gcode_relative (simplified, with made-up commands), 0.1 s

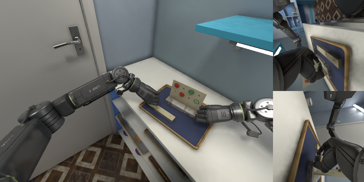R 461 -216 37, 53 40 -75, -39 90 20, 0, tips 14 29 91, 15 46 92, 6 36 58, -8 34 52, -18 33 47. L 539 -46 55, 52 -64 -57, 81 57 11, 4, tips 14 -26 90, 15 -49 92, 6 -37 58, -8 -34 51, -18 -34 46. Base. Camera 137 7 449, 75 7 -66, 10 -100 0

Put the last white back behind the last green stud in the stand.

T1 G91 G1 X-0.2 Y-3.9 Z1.2 A1.8 B2.6 C-0.7 S0.5
T2 G91 G1 X-1.6 Y-5.6 Z1.0 A1.2 B-3.3 C-2.4 S0.0
